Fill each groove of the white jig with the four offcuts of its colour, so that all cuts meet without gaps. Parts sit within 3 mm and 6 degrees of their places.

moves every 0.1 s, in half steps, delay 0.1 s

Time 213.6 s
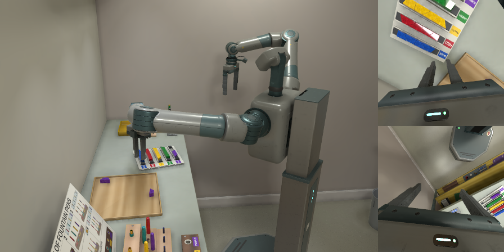C522 R565647754500600500444500417128e649566754 L434703638500600500577500436036e458617558

L396498404500570500500
L395498406499570502500
L396500407499568502500
L403502412499564502500e501516489
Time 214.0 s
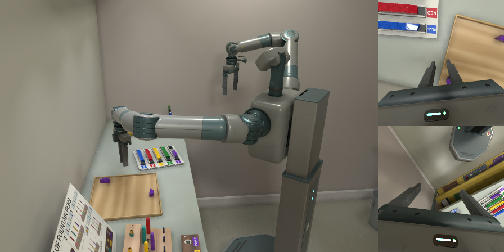C522 R565647754500600500444500417128e649566754 L417703622501600500545500411036e459621549

L415506423499558502500e498514499
L434512439499546502500e497512505
L453518455499534502500
L471520472499520502500
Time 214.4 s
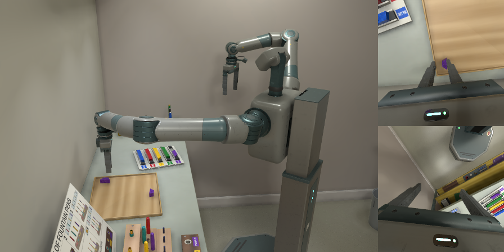C522 R565647754500600500444500417128e649566754 L401704608501600500513500401036e460624547

L486518487
L495514496
hold
hold
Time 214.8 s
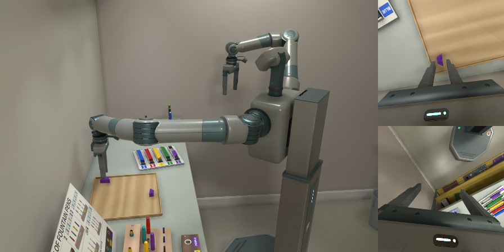C522 R565647754500600500444500417128e649566754 L398707605500600500504500400036e459625548

hold
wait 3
L504496502
L505496503
hold
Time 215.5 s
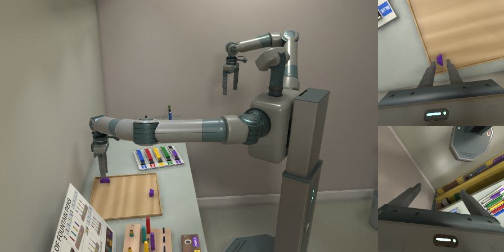C522 R565647754500600500444500417128e649566754 L397708605500600500504500400036e459626548

hold
hold
L502512501
L501526503
L501536503
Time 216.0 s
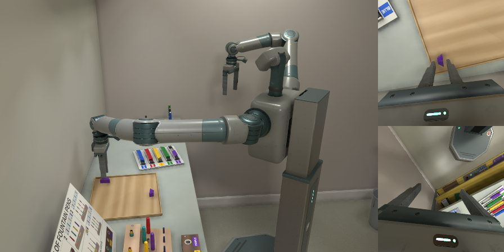C522 R565647754500600500444500417128e649566754 L398708605500600500504500400036e459626548

L500536500
L500526500
L503514499
L503504499
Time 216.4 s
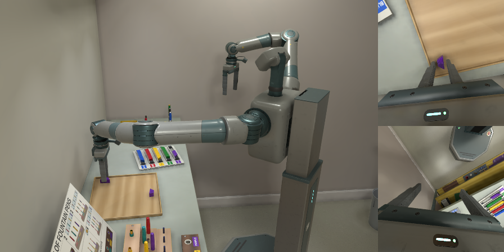C522 R565647754500600500444500417128e649566754 L398714606500600500504500400036e459629549

L503500499
hold
L502498501500500500464
hold
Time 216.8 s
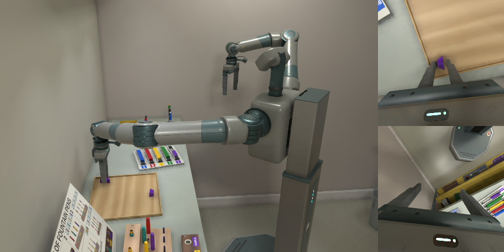C522 R565647754500600500444500417128e649566754 L398715605500600500504500400036e459629549

L503498499
hold
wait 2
L503486499
L502474501
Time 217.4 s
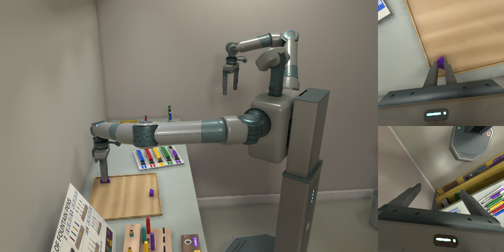C522 R565647754500600500444500417128e649566754 L398715605500600500504500400019e459629549

L502456501
L504448502500502500500
L516452512500508500500
L532464529500514500500
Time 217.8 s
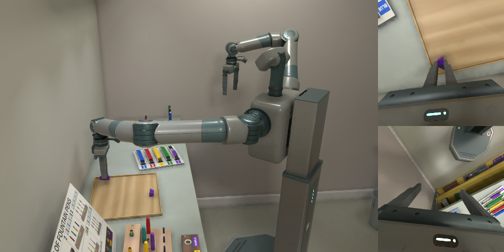C522 R565647754500600500444500417128e649566754 L398710606500600500504500400019e459627548

L554474553500524500500
L572480571500534500500e498480517
L588484588500542500500
L597486597500546500500
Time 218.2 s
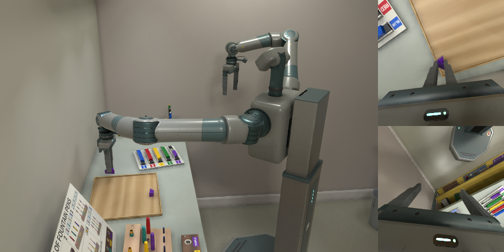C522 R565647754500600500444500417128e649566754 L405705613500600500492500400019e459624548

L604490600501546498500
L604492602501548498500
L604494602501548498500
L604494602501548498500e491488569
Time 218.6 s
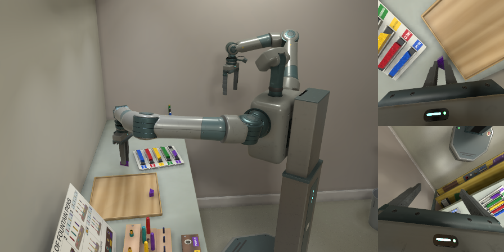C522 R565647754500600500444500417128e649566754 L419703628499600500468500405019e458622554

L604494602501548498500
L604494600500548500500
L604496600500548500500
L604496600500548500500
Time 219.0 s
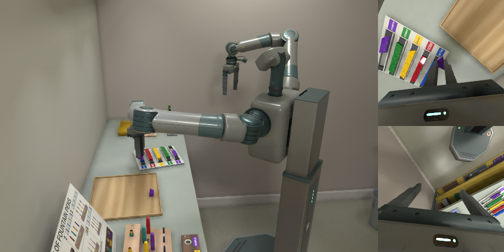C522 R565647754500600500444500417128e649566754 L438702647500600500440500420019e457620566

L604496600501548498500e502496601
L604496602501548498500e506492601
L604496602501548498500
L603498599501548498500
